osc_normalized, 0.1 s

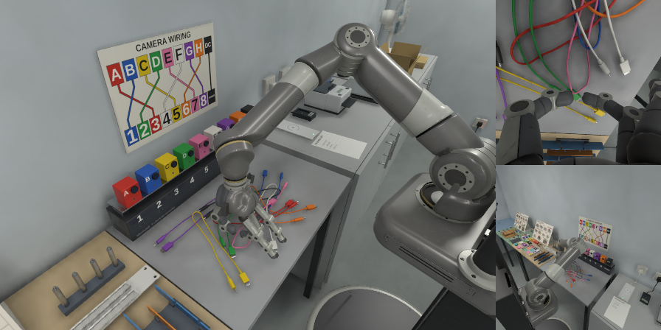R 425 376 897, -9 4 -100, -93 -36 7, 13, tips 0 -20 157, 30 122 159, 0 17 158, -30 122 159. Base. Camera 1 725 1558, 59 -54 -60, -67 -75 1

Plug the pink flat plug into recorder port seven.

[0.005, -0.073, 0.000, 0.000, -0.010, -0.001, 0.85, 0.000, -0.007, 0.007, 0.000, 0.011, -0.006, 0.000, 0.006, 0.008, 0.000, 0.009, -0.013, 0.000, 0.000, 0.000]
